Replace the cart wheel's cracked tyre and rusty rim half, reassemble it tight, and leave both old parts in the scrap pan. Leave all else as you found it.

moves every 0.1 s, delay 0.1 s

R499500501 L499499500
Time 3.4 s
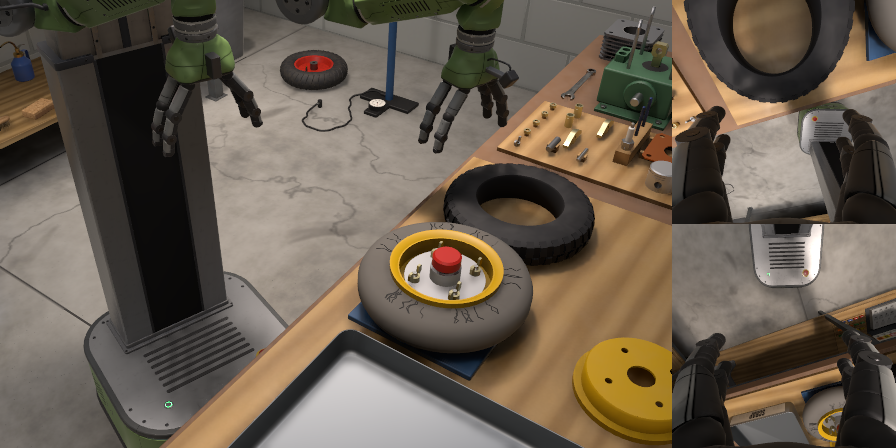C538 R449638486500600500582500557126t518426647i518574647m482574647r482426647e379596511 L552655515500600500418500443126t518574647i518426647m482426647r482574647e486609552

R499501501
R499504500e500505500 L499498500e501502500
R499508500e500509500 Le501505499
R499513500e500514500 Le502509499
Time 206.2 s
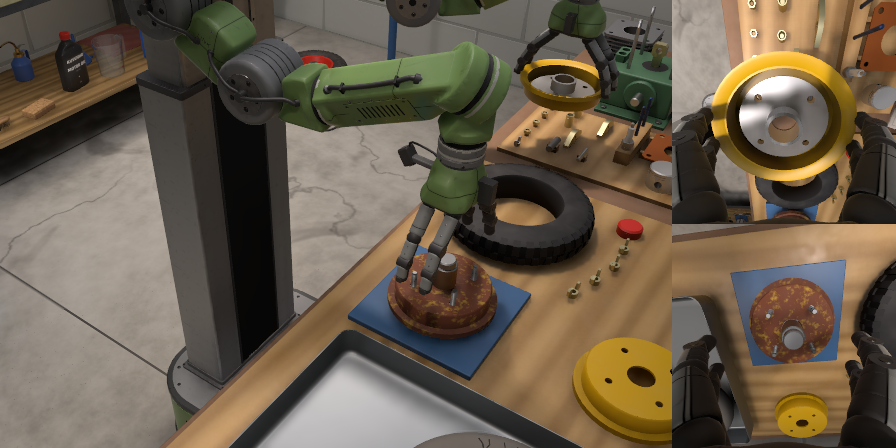C538 R535659439499600498562502578126t518418642i518582642m482582642r482419642e471614477 L603649550500600500581500441126t518582641i518417641m482417641r482582641e532614563

Li502540509m502551509r502452509
R499499500501500500500 Li502540509m502551509r502452509
Li502540509m502552509r502452509
Li502540509m502552509r502452509
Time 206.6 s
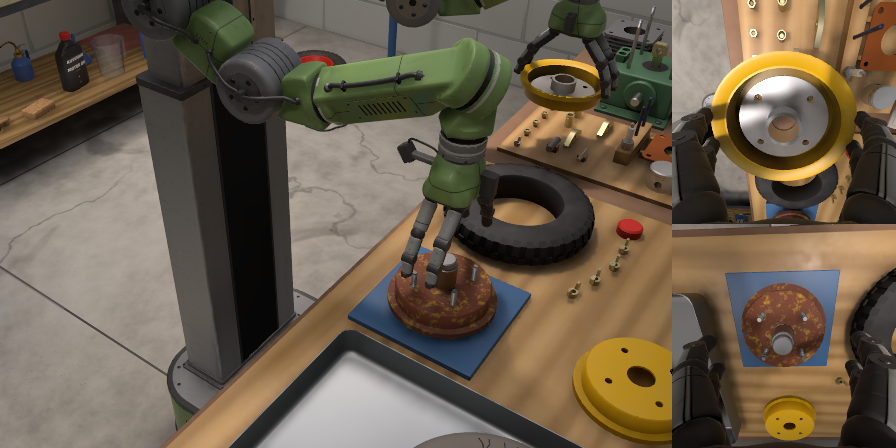C538 R536659441499600499559501581126t518418642i518582642m482582642r482419642e470614477 L603649550500600500581500441126t518582641i518417641m482417641r482582641e532614563

R498500500 Li502540509m502552509r502452509
Li502540509m502552509r502452509
Li502540509m502552509r502452509
R498504500 Li502540509m502552509r502452509
R498512500 Li502540509m502552509r502452509
R498520499 Li502540509m502552509r502452509
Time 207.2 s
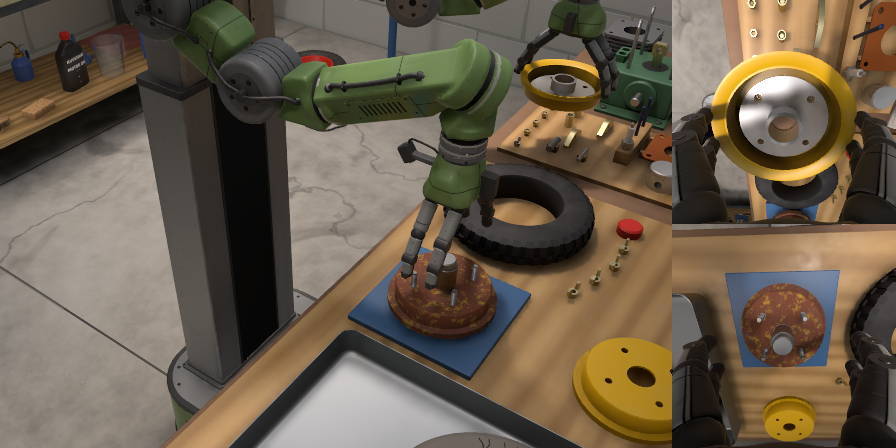C538 R536660441499600499559501581126t518418642i518582642m482582642r482419642e470614477 L603649550500600500581500441126t518582641i518417641m482417641r482582641e532614563

R498526499 Li502540509m502552509r502452509
R498527499 Li502540509m502552509r502452509
R498528500 Lt498468508i502540509m502552509r502452509
R498524499 Li502540509m502552509r502452509
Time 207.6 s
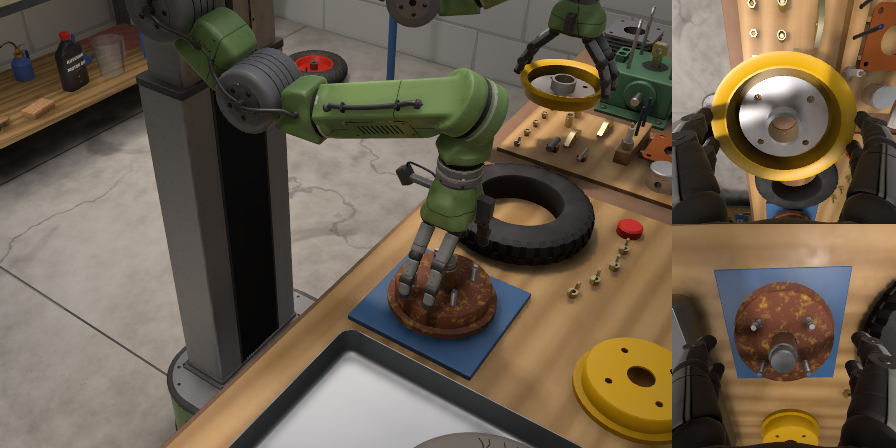C538 R536670441498600500559501581126t518418642i518582642m482582642r482419642e470619478 L603649550500600500581500441126t518582641i518417641m482417641r482582641e532614563

R498519500 Li502540509m502552509r502452509
R498511500 Li502540509m502552509r502452509
Li502540509m502552509r502452509
Li502540509m502552509r502452509
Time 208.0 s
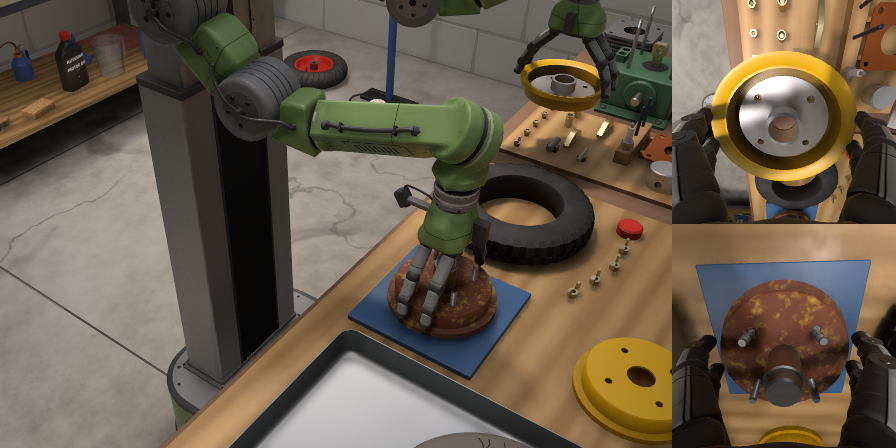C538 R536678441498600500559501581126t518418642i518582642m482582642r482419642e469622478 L603649550500600500581500441126t518582641i518417641m482417641r482582641e532614563

Li502540509m502552509r502452509
Li502540509m502552509r502452509
Rt500506503i500495503m500494503r500505503 Li502540509m503552509r503452509
Li503540509m503552509r503452509
Rt500505503i500495503 Li503540509m503552509r503452509
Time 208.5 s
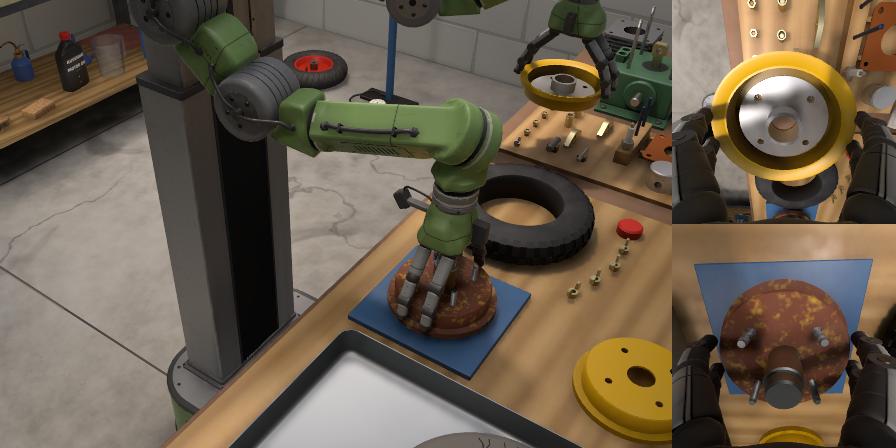C538 R536678441499600499559501581126t518421644i518580643m482579644r482421644e469622478 L603649550500600500581500441126t518582641i518417641m482417641r482582641e532614563

Ri500495502m500496502r500505502 Li503540509m503552509r503452509
Rt500501501i500495502m500501500r500505502 Li503540509m503552509r503452509
Rt500502501i500499500r500501500 Li503540509m503552509r503452509
Rt500503501i500494503m500493503r500506503 Li503540509m503552509r503452509
Rt500515504i500475507m500473507r500525507 Li503540509m503552509r503452509
Rt500527506i500455507m500455507r500544507 Li503540509m503552509r503452509
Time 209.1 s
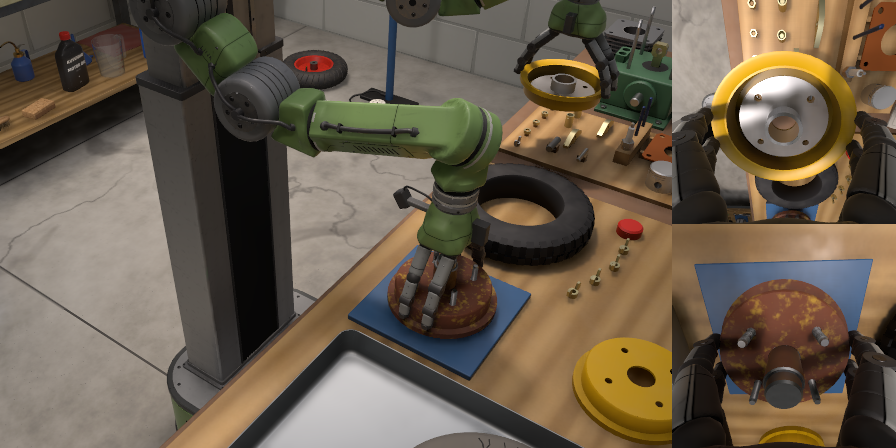C538 R536678441499600499559501581126t518425646i518576645m482578645r482424645e469622478 L603649550500600500581500441126t518582641i518417641m482417641r482582641e532614563

Rt500532505i500449505m500451505r500550505 Li503540509m503552509r503452509
R498498500m500453505r500550505 Li503540509m503552509r503452509
R498493500i500452505m500454505 Li503539509m503552509r503452509
R499489499 Li503539509m503552509r503452509
R499485499 Lt497468508i503540509m503552509r503452509
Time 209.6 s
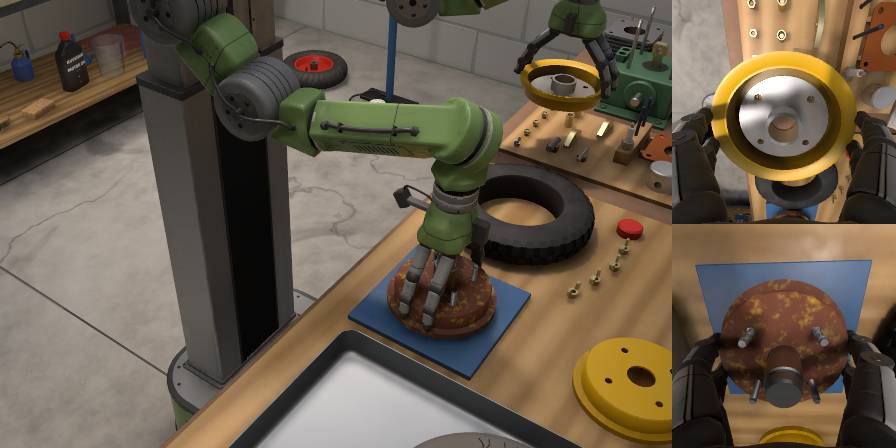C538 R535677441498600500559501581126t519427646i518573646m482573646r482427646e469621478 L603649550500600500581500441126t518582641i518417641m482417641r482582641e532614563

R499481500 Li503540509m503552509r503452509
R498476500 Li503539509m503552509r503452509
R499466500 Li503539509m503552509r503452509
R499453500 Li503539509m503552509r503452509
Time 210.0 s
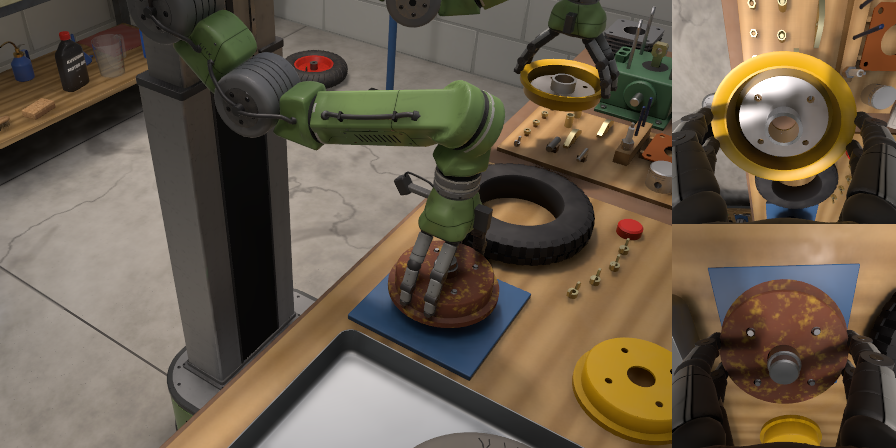C538 R535671441499600499559501581126t519427646i518573646m482573646r482427646e469619478 L603649550500600500581500441126t518582641i518417641m482417641r482582641e532614563

R495449492 Li503539509m503552509r503452509
R487456479 Li503539509m503552509r503452509
R477472464 Li503539509m503552509r503452509
R471489453 Li503539509m503552509r503452509
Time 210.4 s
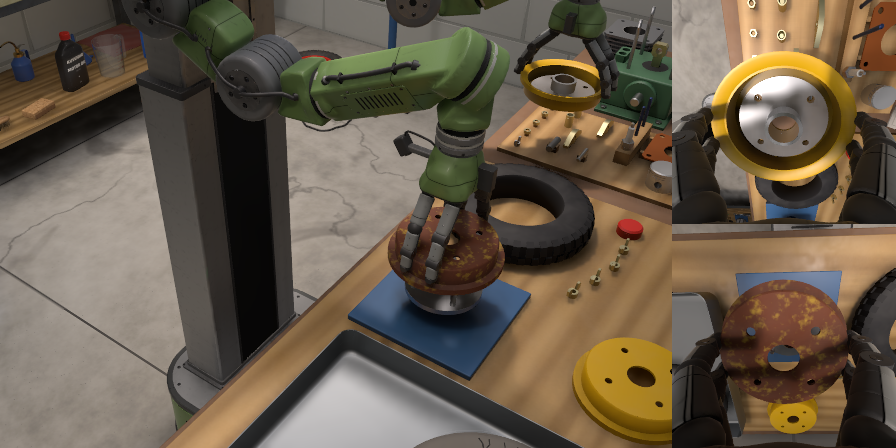C538 R534653437499600499559501581126t520428646i518572646m482573646r482427646e470612476 L603649550500600500581500441126t518582641i518417641m482417641r482582641e532614563

R468502447500503500500 Li503539509m503552509r503452509
R467509446499508500500e498500483 Li503539509m503552509r503452509e501500500
R468515447499517500500e499504481 Li503539509m503552509r503452509
R469520449499528500500e500508479 Li503539509m503552509r503452509
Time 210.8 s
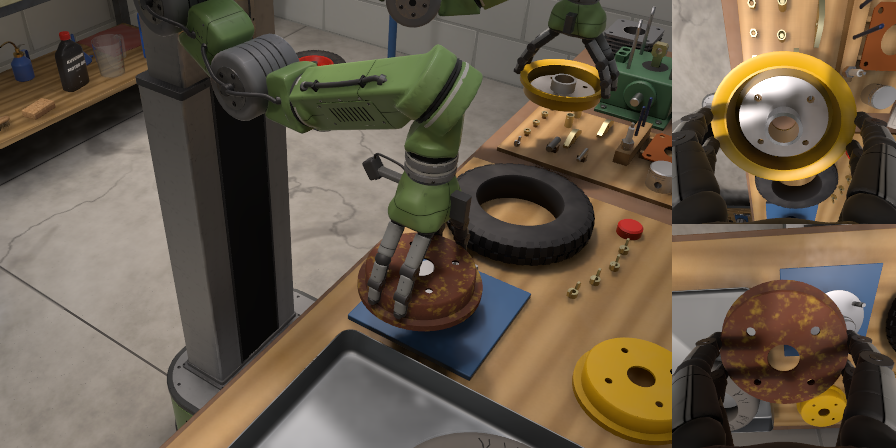C538 R522652417499600500563500578126t520428646i518572647m482573646r482427646e469610470 L603649550500600500581500441126t518582641i518417641m482417641r482582641e532614563

R471523453499534500500 Li503539509m503552509r503452509
R473522456499535500500 Li503539509m503552509r503452509
R477519463498530500500t498530505i501452504m501454505r501549504 Li503539509m503552509r503452509
R482514472498523500500i501452504m501454505r501549504 Li503539509m503552509r503452509
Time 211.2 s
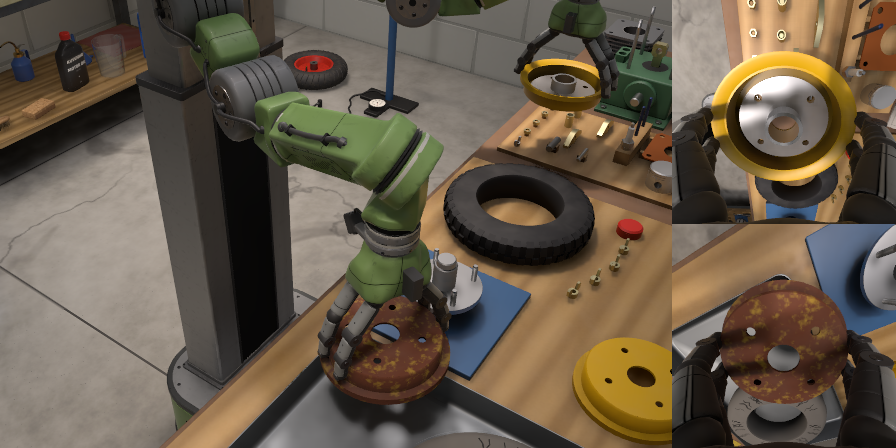C538 R510662398499600501589500545126t520428646i518572647m482573646r482427646e469613461 L603649550500600500581500441126t518582641i518417641m482417641r482582641e532614563

R488508483499514500500i501452504m501454505r501549504 Li503539509m503552509r503452509
Rt497530505i502452505m502454505r502549505 Li503539509m503552509r503452509
Ri502452505m502455505r502549505 Li503539509m503552509r503452509
R500497501499500500500i502452505m502455505r502549505 Li503539509m503552509r503452509
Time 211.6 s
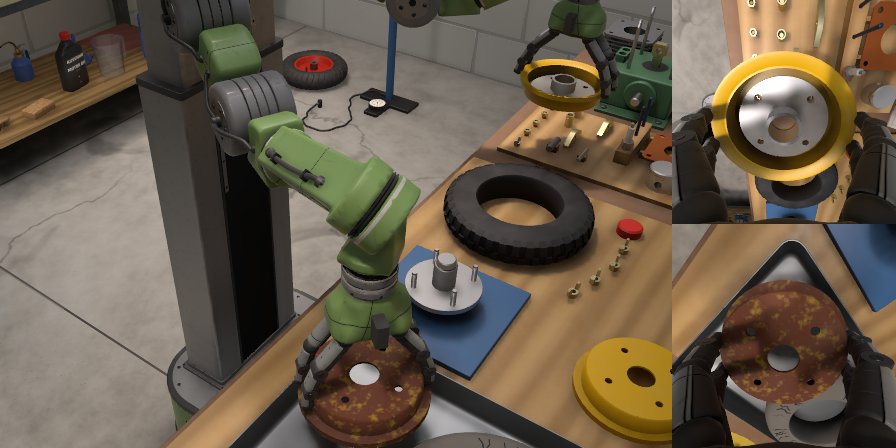C538 R505666389499600500597501524126t520428646i518572647m482573646r482427646e469615457 L603649550500600500581500441126t518582641i518417641m482417641r482582641e532614563

Ri502452504m502455505r502549504 Li503539509m503552509r503452509
Ri502452504m502455505r502549504 Li503539509m503552509r503452509
Ri502452505m502455505r502549505 Li503539509m503553509r503452509
Ri502452505m502455505r502549505 Li503539509m503553509r503452509
Ri502452504m502455505r502549505 Li503539509m503553509r503452509
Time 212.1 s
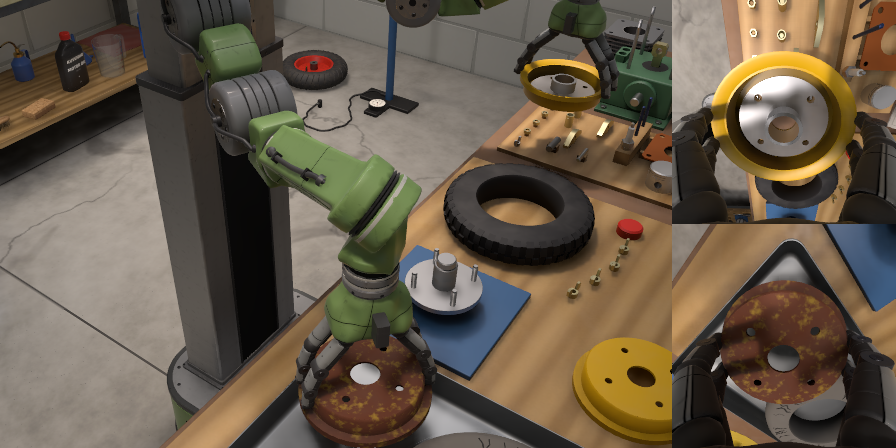C538 R505666389499600499597501524126t519428646i518572647m482573646r482427646e469615457 L603649550500600500581500441126t518582641i518417641m482417641r482582641e532614563

R499501501i502452504m502455505r502549505 Li503539509m503553509r503452509
R499508501i502452504m502455505r502549505 Li503539509m503553509r503452509
R499513501i502452504m502455505r502549505 Li503539509m503553509r503452509
R499514501t498531505i502453504m502455505r502549505 Li503539509m503553509r503452509
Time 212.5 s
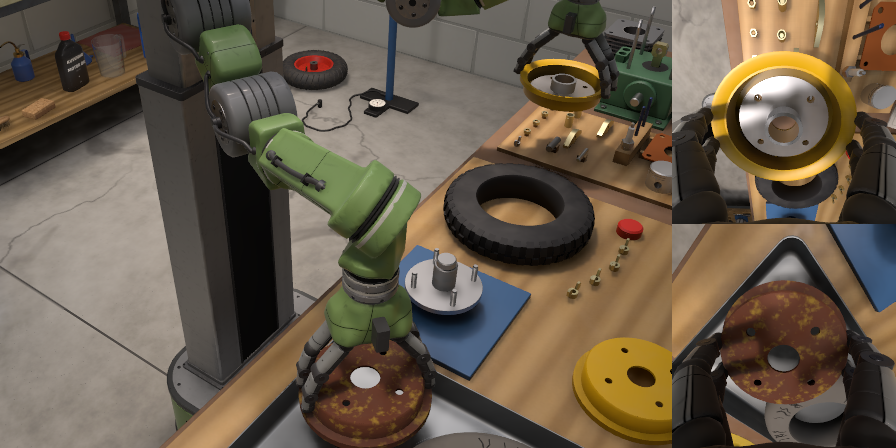C538 R505669389499600499597501524126t519428646i518572647m482573646r482427646e469616457 L603649550500600500581500441126t518582641i518417641m482417641r482582641e532614563

R499514501i502453504m502455505r502549505 Li503539509m503553509r503452509
R498514501i502453505m502455505r502549505 Li503539509m503553509r503452509
R498514501i502453505m502455505r502549505 Li503539509m503553509r503452509
R499513501i502453505m502455505r502549505 Li503539509m503553509r503452509
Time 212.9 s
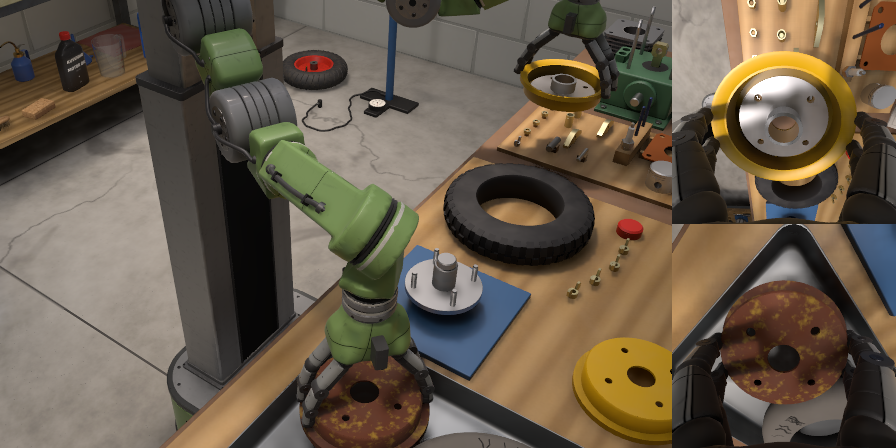C538 R505676389499600500597501524126t519428646i518572646m482573646r482427646e469618457 L603649550500600500581500441126t518582641i518417641m482417641r482582641e532614563

R499513501i502453505m502455505r502549505 Li503539509m503553509r503452509
R499511501i502453505m502455505r502549505 Li503539509m503553509r503452509
R499508501i502453505m502455505r502549505 Li503539509m503553509r503452509
Ri502453505m502455505r502549505 Li503539509m503553509r503452509
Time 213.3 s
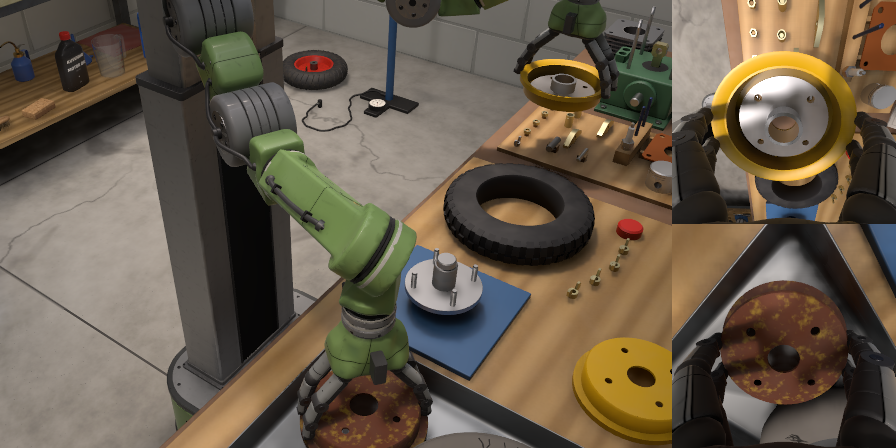C538 R505681389499600499597501524126t519428646i518572646m482573646r482427646e469620458 L603649550500600500581500441126t518582641i518417641m482417641r482582641e532614563

Rt497531505i503453505m503455505r503550505 Li503539509m503553509r503452509
Ri503453505m503455505r503550505 Li503539509m503553509r503453509
Ri503453505m503455505r503550505 Li503539509m503553509r503453509
R498501501t499515504i501476506m501478506r501525506 Li502539509m503553509r503453509
Rt501500500i500500501m500500501r500500501 Li502539509m503553509r503452509
Rt500499500i500501500m500501500r500499500 Li502539509m503553509r503453509
R499500501t500499500i500501500m500501500r500499500 Li502539509m503553509r503453509
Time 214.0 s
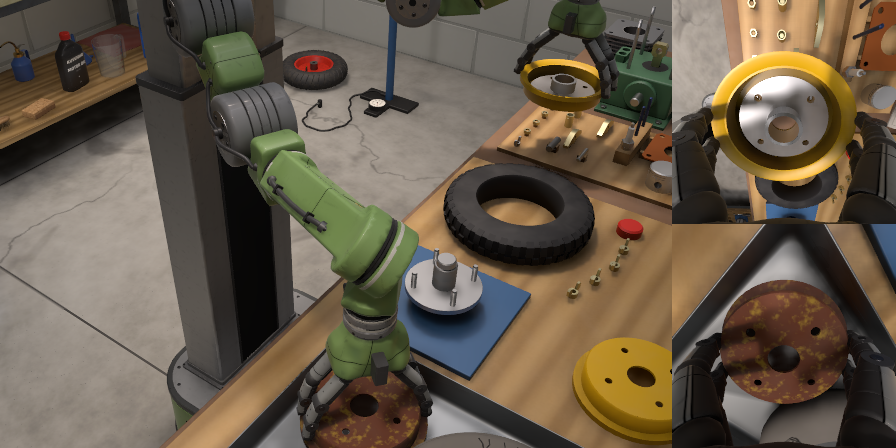C538 R505681389498600499597502524126t519427646i518574646m482574646r482426646e469620457 L603649550500600500581500441126t518582641i518417641m482417641r482582641e532614563

R499493501t499499501i500501500m500501500r500499500 Li502539509m502553509r502453509
R499483500t500499500i500501499m500501499r500499499 Li502539509m502553509r502453509
R499469500t499492496i500507496m500506496r500494496 Li502539509m502553509r502453509
R499457501t499493496i500505497m500505497r500495497 Li502539509m502553509r502453509
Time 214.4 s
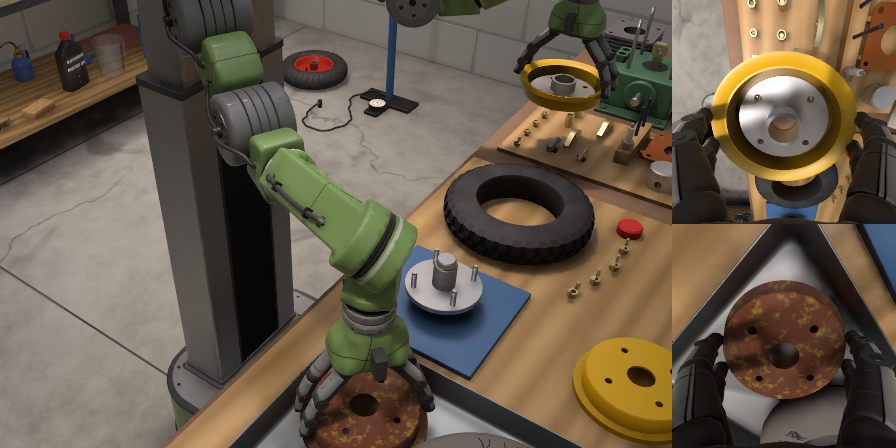C538 R505679389499600499597501524126t519424646i518576646m482577645r482423645e469619458 L603649550500600500581500441126t518582641i518417641m482417641r482582641e532614563

R510454502499497499500t499495497 Li502539509m502553509r502453509
R529462505498493497500t500499499 Li502539509m502553509r502453509
R546477507497488495500 Li502539509m502553509r502453509
R556494509496485494500 Li502539509m502553509r502453509
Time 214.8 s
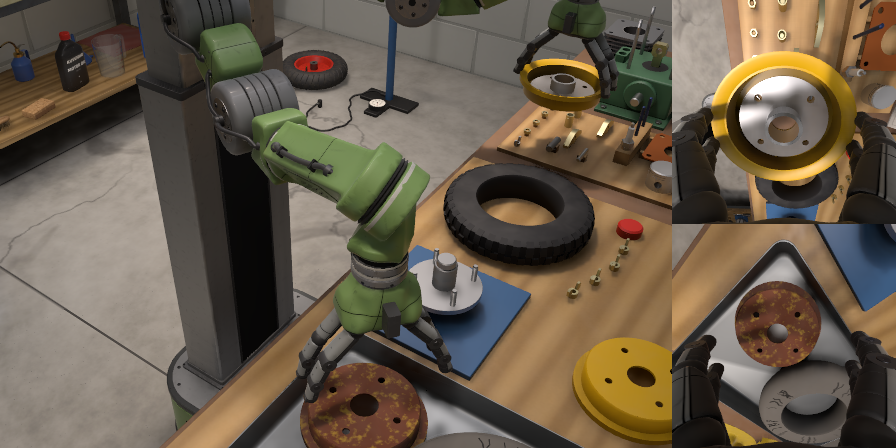C538 R510662390501600497596500528126t518418642i518581643m482581642r482418642e471615457 L603649550500600500581500441126t518582641i518417641m482417641r482582641e532614563

R561505510495484493500 Li502539509m502553509r502453509
R562508510495484493500 Lt498468508i502539509m502553509r502453509
R562508509494484493500 Li502539509m502553509r502453509
R561508510493484492500 Li502539509m502553509r502453509
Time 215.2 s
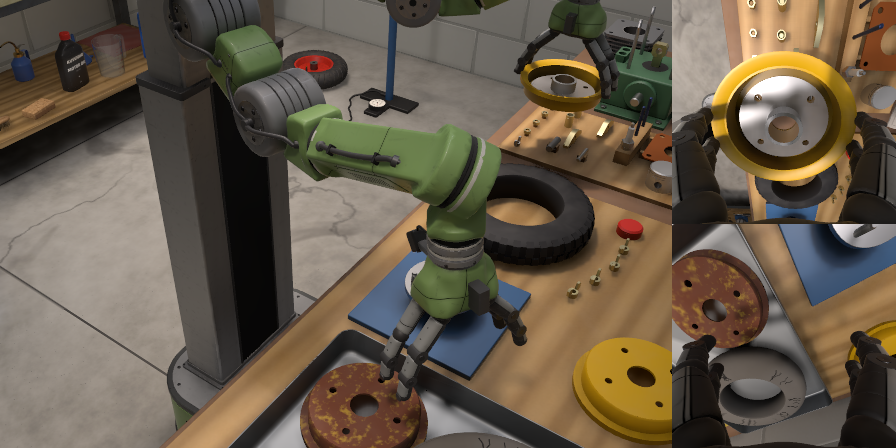C538 R535662393510599492587495548126t519418642i518581643m482582642r482418642e479615456 L603649550500600500581500441126t518582641i518417641m482417641r482582641e532614563

R561508510493484492500 Li502539509m502553509r502453509
R561509510493484493500 Li502539509m502553509r502453509
R562509509492484493500 Li502539509m502553509r502453509
R562509510491485493500 Li502539509m502553509r502453509
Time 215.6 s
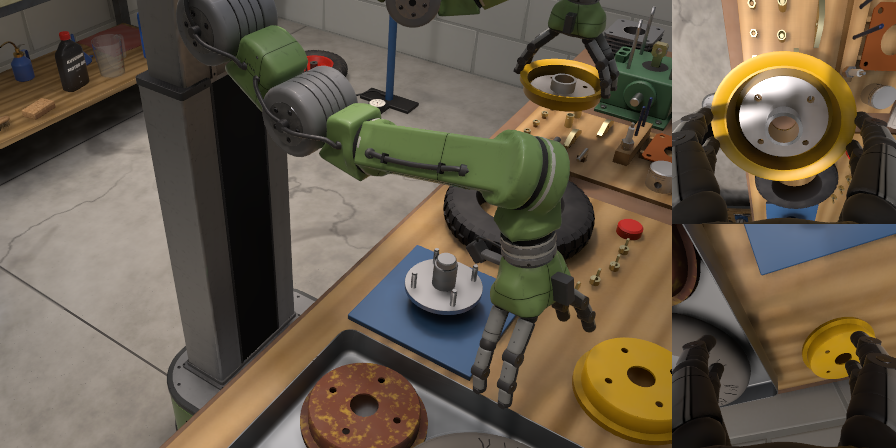C538 R561666397520597487574493567126t519418642i518581643m482582642r482418642e489613455 L603649550500600500581500441126t518582641i518417641m482417641r482582641e532614563

R558507509491486494500 Li502539509m502553509r502453509
R552506508492487495500 Li502539509m502553509r502453509
R542505507493490495500 Li502539509m502553509r502453509
R531504505495492496500 Li502539509m502553509r502453509
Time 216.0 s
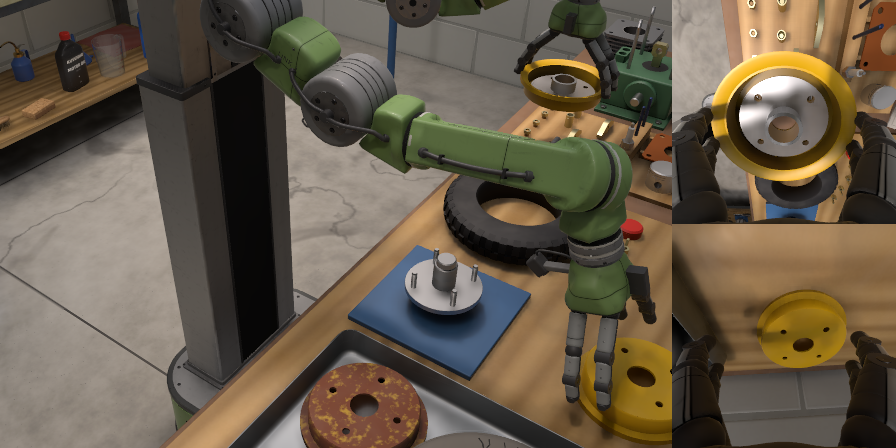C538 R585669400530594481558498581126t519418642i518581643m482582642r482418642e502608454 L603649550500600500581500441126t518582641i518417641m482417641r482582641e532614563

R518502503497495497500 Li502539509m502553509r502453509
R507500501 Li502539509m502553509r502453509
R500500500499500499500 Li502539509m502553509r502453509
Li502539509m502553509r502453509
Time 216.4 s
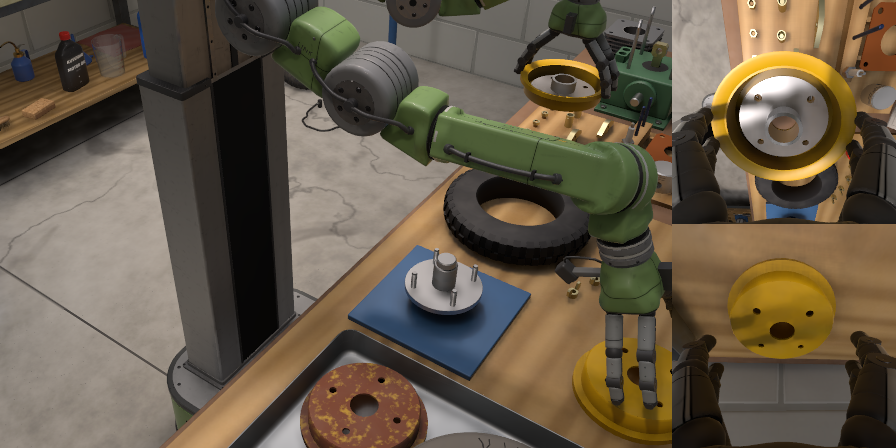C538 R595670401534592479552500586126t519418642i518581643m482582642r482418642e507605454 L603649550500600500581500441126t518582641i518417641m482417641r482582641e532614563

Li502539509m502553509r502453509
Li502539509m502553509r502453509
Li502539509m502553509r502453509
Li502539509m502553509r502453509
Li502539509m502553509r502453509
Li502539509m502553509r502453509
Li502539509m502553509r502453509
R497498500 Li502539509m502553509r502453509
Li502539509m502553509r502453509
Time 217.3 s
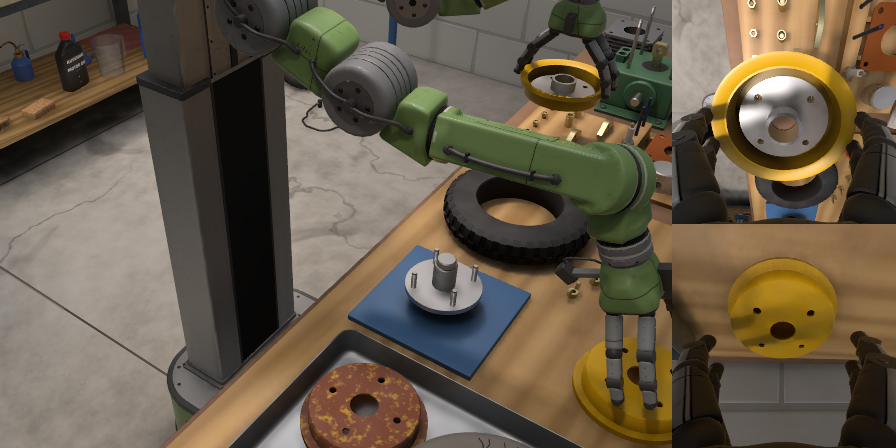C538 R595671401535591479552500585126t519418642i518581643m482582642r482418642e507605454 L603649550500600500581500441126t518582641i518417641m482417641r482582641e532614563

Li502539509m502553509r502453509
Li502539509m502553509r502453509
Li502539509m502553509r502453509
R499500500 Li502539509m502553509r502453509
R498507500 Li502539509m502553509r502453509
R498515500 Li502539509m502553509r502453509
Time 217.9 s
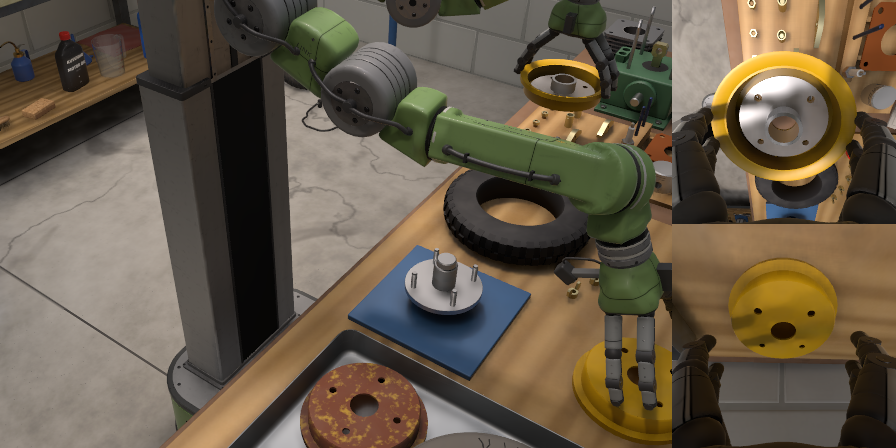C538 R595671401535591479552500585126t519418642i518581643m482582642r482418642e507606454 L603649550500600500581500441126t518582641i518417641m482417641r482582641e532614563

R498520500 Li502539509m502553509r502453509
R499520500 Li502539509m502553509r502453509
R498518500 Li502539509m502553509r502453509
R498515500 Li502539509m502553509r502453509
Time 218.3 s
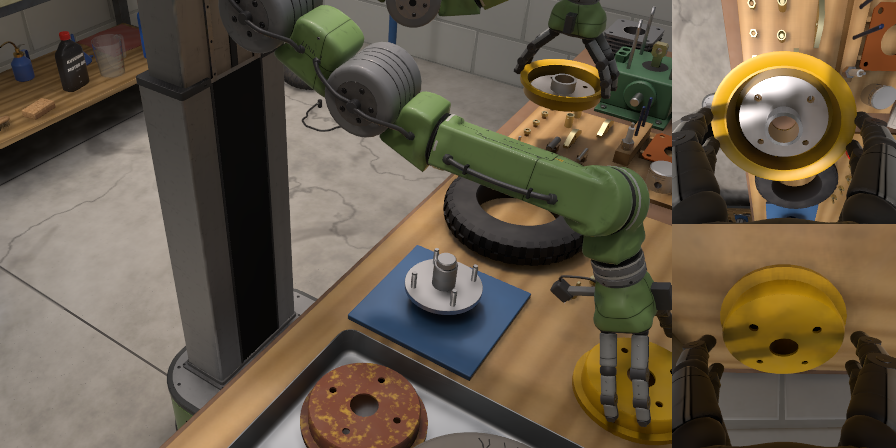C538 R595679401534591479552500585126t519418642i518581643m482582642r482418642e508605453 L603649550500600500581500441126t518582641i518417641m482417641r482582641e532614563

R498508500 Li502539509m502553509r502453509
R498502500 Li502539509m502553509r502453509
Li502539509m502553509r502453509
Li502539509m502553509r502453509
Li502539509m502553509r502453509
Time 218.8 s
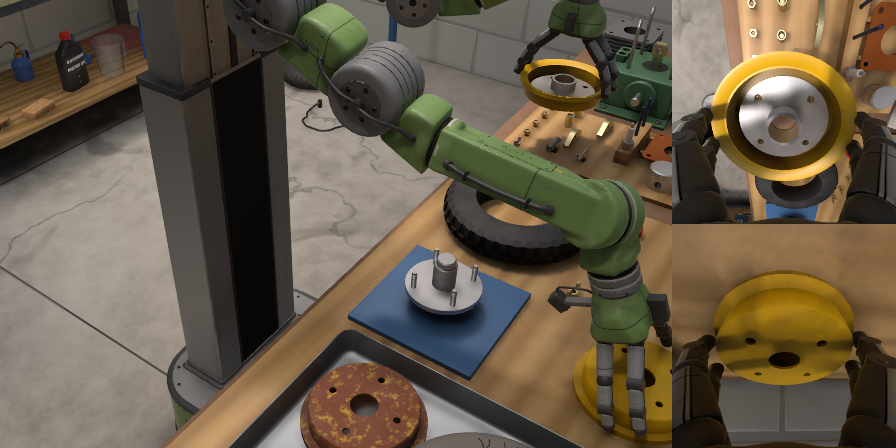C538 R595682401535591479552500585126t519418642i518581643m482582642r482418642e509605453 L603649550500600500581500441126t518582641i518417641m482417641r482582641e532614563

Li502539509m502553509r502453509
Rt500504502i500496502m500496502r500504502 Li502539509m502553509r502453509
Rt500506503i500494503m500494503r500507503 Li502539509m502553509r502453509
Rt500506503m500494503r500506503 Li502539509m502553509r502453509
Ri500495503m500495503r500505503 Li502539509m502553509r502453509
Ri500501500m500496502 Li502539509m502553509r502453509
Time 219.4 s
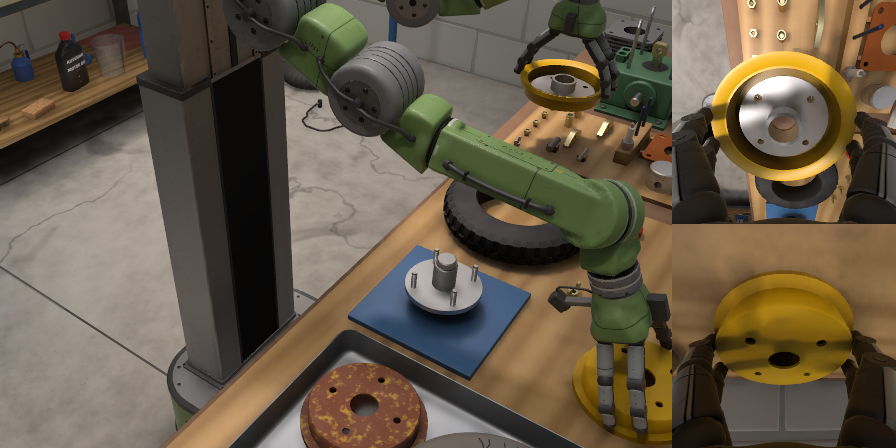C538 R595682401535591479552500585126t519423645i518577645m482576645r482424645e509605453 L603649550500600500581500441126t518582641i518417641m482417641r482582641e532614563

Rt500501501m500496501r500504501 Li502539509m502553509r502453509
Rt500502501m500499500r500500499 Li502539509m502553509r502453509
Rt500504501m500501500 Li502539509m502553509r502453509
Rt500511503i500481506m500484505r500517505 Li502539509m502553509r502453509
Rt500522506i500462508m500463507r500536508 Li502539509m502554509r502453509
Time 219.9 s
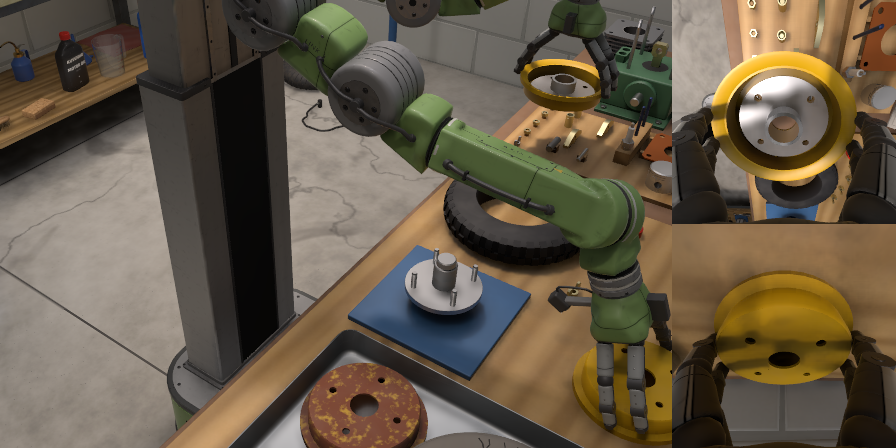C538 R595682401535591479552500585126t519425646i518578645m482576645r482424645e509605453 L603649550500600500581500441126t518582641i518417641m482417641r482582641e532614563

R498498500t500532506i500446506m500446505r500552506 Li502539509m502554509r502453509
R498494500t500532506i500450505 Li502539509m502554509r502453509
R498489500m500449504 Li502539509m502553509r502453509
R496481502m500450504 Li502539509m502553509r502453509
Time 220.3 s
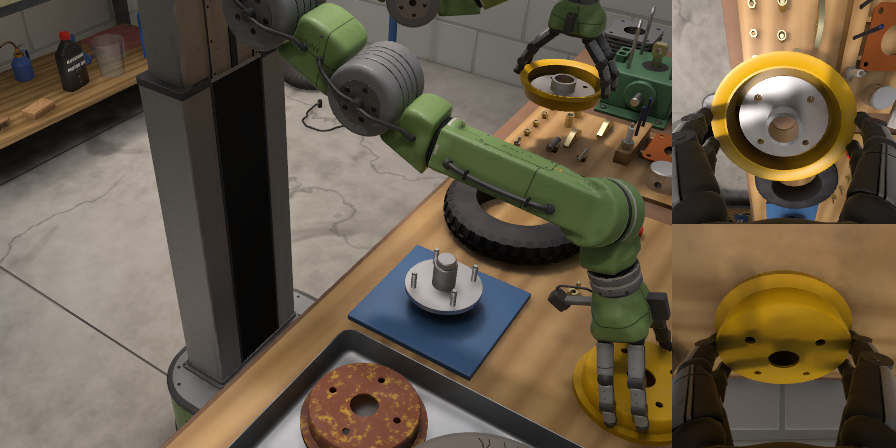C538 R595682401534591479552500585126t519427646i518573646m482572647r482427647e508605453 L603649550500600500581500441126t518582641i518417641m482417641r482582641e532614563

R493475503 Li502539509m502554509r502453509
R489468507 Li502539509m502554509r502453509
R485458510 Li502539509m502554509r502453509
R479451514e481506512 Li502539509m502554509r502453509
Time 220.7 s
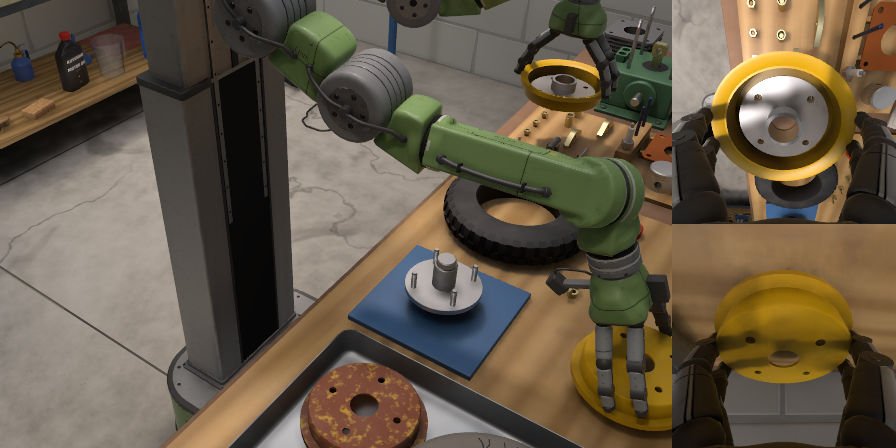C538 R592674402535591479552500585126t520427646i518573646m482572647r482427647e504608456 L603649550500600500581500441126t518582641i518417641m482417641r482582641e532614563

R472452518 Li502539509m502554509r502453509
R463463524 Li502539509m502554509r502453509
R455478529 Li502539509m502554509r502453509
R450489532 Li502539509m502554509r502453509
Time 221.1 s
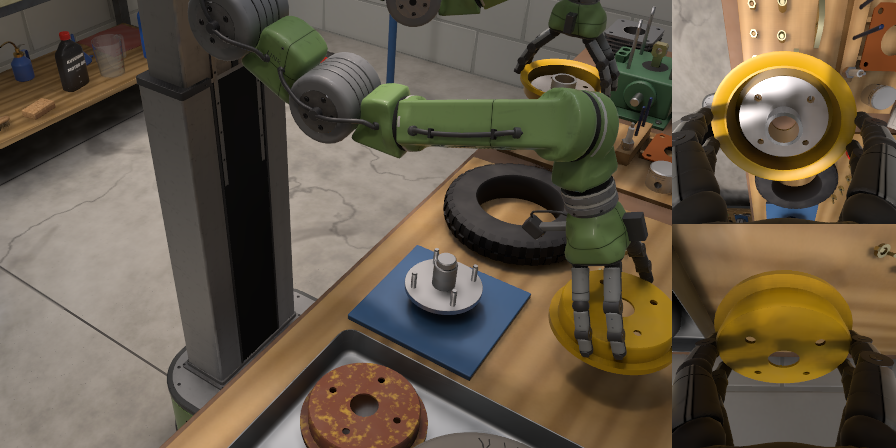C538 R582656409535591478552500585126t520427646i518573646m482572647r482427647e494613462 L603649550500600500581501441126t518582641i518417641m482417641r482582641e532614563

R449495533 Li502539509m502554509r502453509
R449499534 Li502539509m502554509r502453509
R449499534 Li502539509m502554509r502453509
R449499534t498533505i501452505m501449504r501549504 Li502539509m502554509r502453509
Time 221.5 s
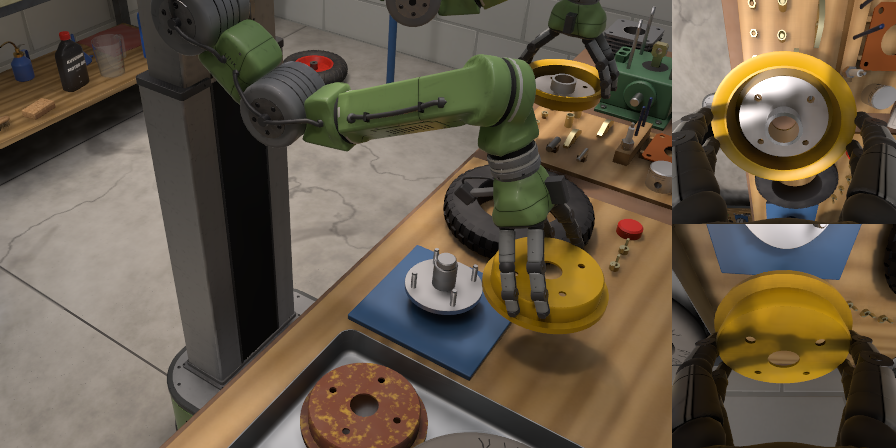C538 R562654423535591478552500585126t520427646i518573646m482572647r482427647e476621473 L603649550500600500581500441126t518582641i518417641m482417641r482582641e532614563

R450499532 Li502539509m502554509r502453509
R454500530 Li502539509m502554509r502453509
R461502525 Li502539509m502554509r502453509
R473510517 Li502539509m502554509r502453509
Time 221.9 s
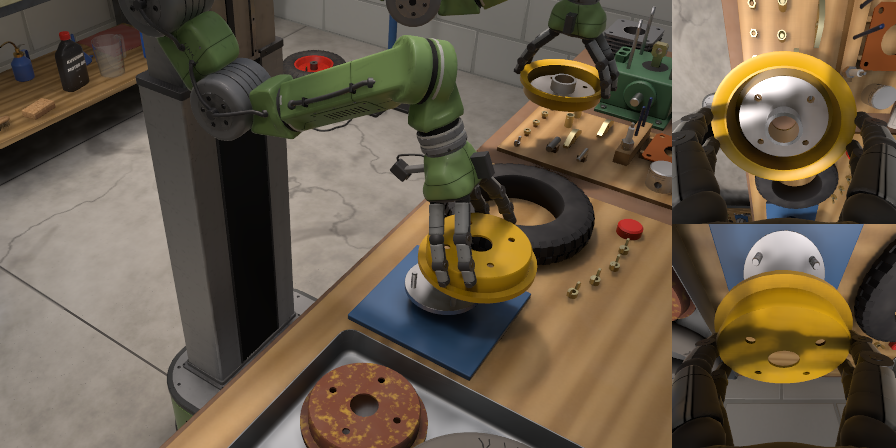C538 R542654436535591478552500585126t519427646i518573646m482573647r482427647e457625485 L603649550500600500581500441126t518582641i518417641m482417641r482582641e532614563

R485518509 Li502539509m502554509r502453509
R493521504 Li502539509m502554509r502453509
R497518501 Li502539509m502554509r502453509
R498510501 Li502539509m502554509r502453509
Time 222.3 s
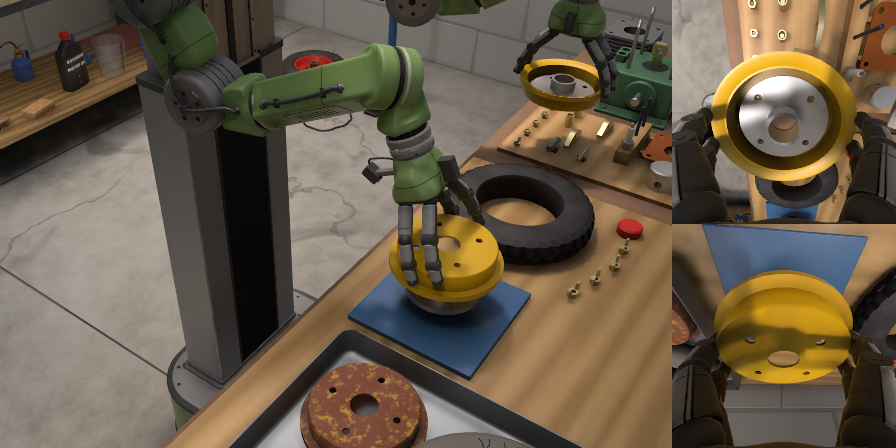C538 R535661441535591478552500585126t519427646i518573646m482573647r482427647e448626489 L603649550500600500581500441126t518582641i518417641m482417641r482582641e532614563

Li502539509m502554509r502453509
Li502539509m502554509r502453509
Li502539509m502554509r502453509
Ri501452505m501448504r501549505 Li502539509m502554509r502453509
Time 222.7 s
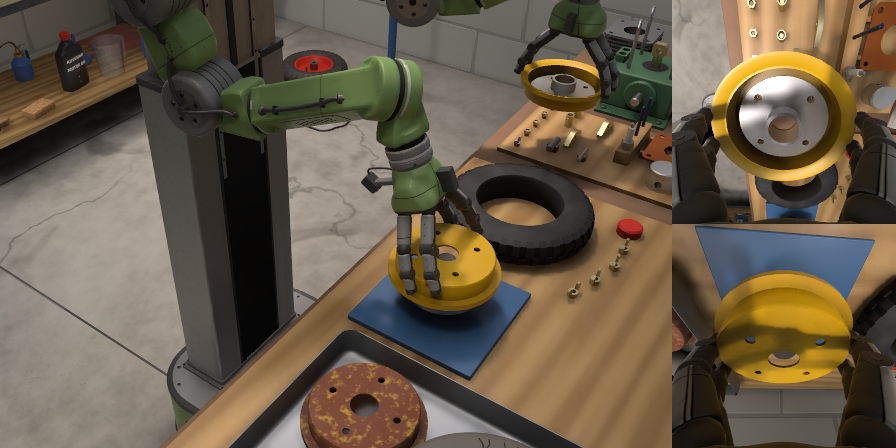C538 R535664441535591479552500585126t519427646i518573646m482573647r482427647e448626490 L603649550500600500581500441126t518582641i518417641m482417641r482582641e532614563

Li502539509m502554509r502453509
Li502539509m502554509r502453509
Ri501452505m501448504r501548505 Li502539509m502554509r502453509
Ri501452505m501448504r501548505 Li502539509m502554509r502453509
R499499500i501453505m501448504r501548505 Li502539509m502554509r502453509
R499501500i501453505m501448504r501548505 Li502539509m502554509r502453509
R499503500i501453505m501448504r501548505 Li502539509m502554509r502453509
